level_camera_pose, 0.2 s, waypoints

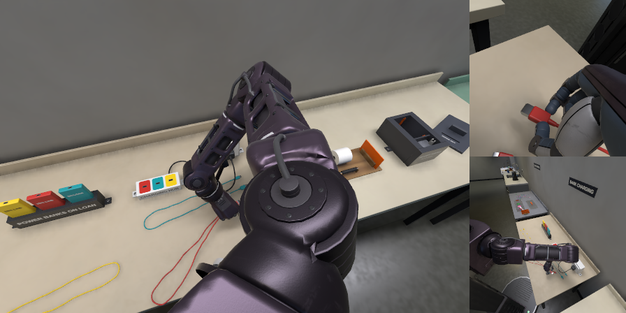R -4 655 300, 13 93 35, 63 19 -75, 5, tips 16 27 90, 15 50 91, 5 38 52, -8 35 47, -18 35 43. Base. Head -61 53. Camera 717, 0 80 60, 100 0 0
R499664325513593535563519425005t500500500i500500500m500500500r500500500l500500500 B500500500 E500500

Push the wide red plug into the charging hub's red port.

R499664325513593535563519425000t500511495i502490494r499500500l501499501 E501500
